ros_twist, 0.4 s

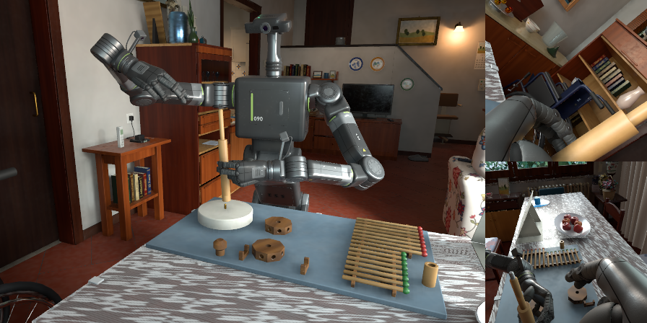R 489 -203 408, -51 40 -76, 53 84 8, 96, tips 15 -12 123, 23 106 124, 6 106 125, -10 41 66, -22 39 60. L 425 -66 200, -38 -92 -6, -92 38 3, 23, tips 15 -27 124, 23 -65 125, 7 -65 125, -10 -42 56, -22 -42 51. Base. Camera 1423 279 476, -93 -27 -24, -28 96 1

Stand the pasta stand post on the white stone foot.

right_twist: {linear: {x: 0.001, y: -0.001, z: 0.000}, angular: {x: 0.00, y: 0.00, z: 0.00}}
right_gripper: {position: 0.096}
right_thumb: {thumb_x: 0.000, thumb_y: 0.000, thumb_z: 0.000}
right_index: {index_x: 0.000, index_y: 0.000, index_z: 0.000}
right_middle: {middle_x: 0.000, middle_y: 0.000, middle_z: 0.000}
right_ring: {ring_x: 0.000, ring_y: 0.000, ring_z: 0.000}
right_little: {little_x: 0.000, little_y: 0.000, little_z: 0.000}
left_twist: {linear: {x: 0.006, y: 0.012, z: -0.011}, angular: {x: -0.14, y: 0.00, z: -0.28}}
left_gripper: {position: 0.008}
left_thumb: {thumb_x: 0.000, thumb_y: 0.000, thumb_z: 0.000}
left_index: {index_x: 0.000, index_y: 0.000, index_z: 0.000}
left_middle: {middle_x: 0.000, middle_y: 0.000, middle_z: 0.000}
left_ring: {ring_x: 0.000, ring_y: 0.000, ring_z: 0.000}
left_little: {little_x: 0.000, little_y: 0.000, little_z: 0.000}
cmd_vel: {linear: {x: 0.000, y: 0.000}, angular: {z: 0.000}}
